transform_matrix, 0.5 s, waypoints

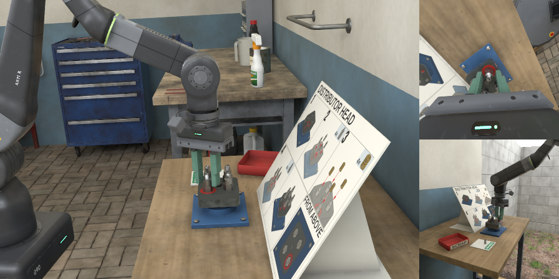R 550 16 89, 1 0 -100, -93 36 0, 30. Base. Camera 713 -873 475, -16 94 -31, 99 15 -5
matrix: -0.361 -0.933 0.005 0.550 -0.933 0.361 0.000 0.016 -0.002 -0.005 -1.000 0.089; gripper: 0.030
base: 0.000 0.000 0.000

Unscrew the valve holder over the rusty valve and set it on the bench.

matrix: -0.362 -0.932 0.006 0.550 -0.932 0.362 0.000 0.016 -0.002 -0.006 -1.000 0.084; gripper: 0.000
